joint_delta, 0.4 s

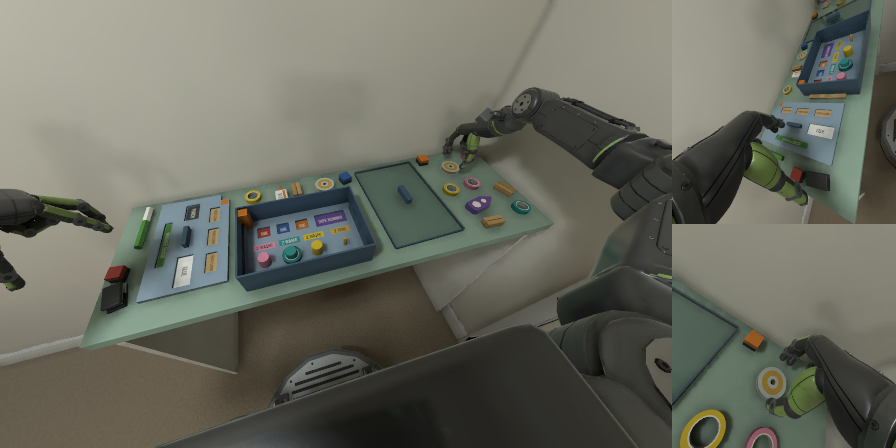R joints 89 68 -93 60 105 -51 -12, 565 -535 845, -1 10 -100, 100 1 0, 62, tips 15 8 124, 23 85 125, 6 86 126, -10 40 66, -21 39 59. L joints 29 72 4 116 98 -91 -11, 381 339 966, 0 0 -100, -72 70 0, 96, tips 15 12 123, 24 -105 124, 6 -106 125, -10 -40 66, -21 -39 60. Torso joints 302. Base. Head -15 52. Camera 94 -21 1264, 60 -16 -79, -27 -96 0

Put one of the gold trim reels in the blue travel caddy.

R496502500506498505504501t500500500i500500500m500500500r500500500l501500500 Lt500500500i500500500m500500500r500500500l500500500 B500500500
